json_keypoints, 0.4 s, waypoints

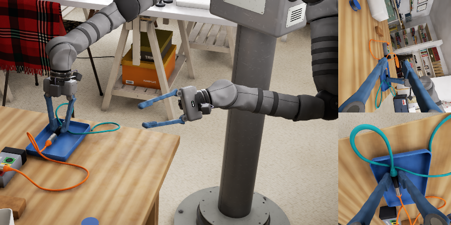R 742 -205 775, 20 13 -97, -49 87 2, 17. L 635 93 916, 90 -42 -13, -8 -45 89, 40. Camera 1504 1046 1689, -61 -60 -51, -72 70 4
{"right": {"points": [718.1, -220.4, 891.6, 751.0, -220.7, 774.7, 732.7, -188.4, 775.4]}, "left": {"points": [527.0, 143.8, 931.2, 632.2, 79.6, 942.5, 637.1, 106.4, 888.8]}}

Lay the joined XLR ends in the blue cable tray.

{"right": {"points": [717.8, -221.4, 888.2, 755.7, -228.8, 771.5, 729.3, -182.5, 772.1]}, "left": {"points": [527.4, 143.9, 931.7, 632.6, 79.7, 942.4, 637.2, 106.5, 888.7]}}
